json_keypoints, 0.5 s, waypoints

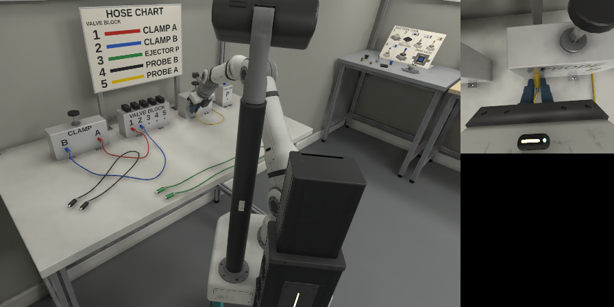R 665 402 908, 35 40 -85, 76 -65 1, 13. Base. Camera -629 168 1513, 84 3 -54, 8 -99 7
{"arm": {"points": [622.6, 354.9, 1010.2, 652.1, 413.1, 908.2, 677.0, 391.6, 908.4]}, "base": [0.0, 0.0, 0.000]}

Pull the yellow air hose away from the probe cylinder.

{"arm": {"points": [620.6, 351.4, 1014.2, 644.6, 414.0, 911.9, 680.3, 383.0, 912.2]}}
